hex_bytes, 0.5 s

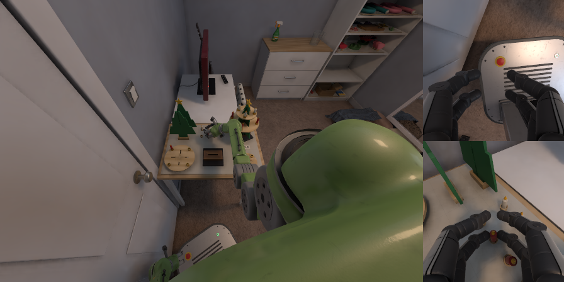R -31 746 645, -62 65 44, 58 -1 82, 8, tips 18 -11 147, 18 13 147, -18 13 147, -18 -14 147. L -213 1093 -59, 5 100 8, 91 -8 42, 39, tips 18 28 147, 18 -28 147, -18 -28 147, -18 28 147. Base. Head -31 53. Camera 1573, 0 80 60, 100 0 0

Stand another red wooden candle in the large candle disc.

8BC7FB765800800800FFF8008417F58007BA8018007EE7F28008027F4800800800800800800AF8800800800800800800800800800800800800800800800800800
